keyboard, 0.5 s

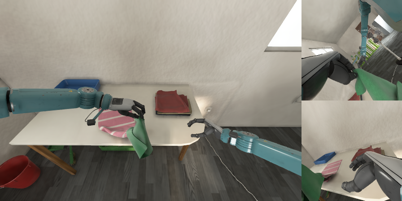R 215 511 338, -90 43 0, 0 0 100, 50, tips 15 14 124, 21 79 125, 4 79 125. L -50 389 327, 57 82 9, -82 56 8, 1, tips 17 -41 123, 21 -57 126, 3 -57 125. Base. Head 0 42. Camera 711, 0 67 74, 100 0 0

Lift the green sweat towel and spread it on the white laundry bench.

L> x1
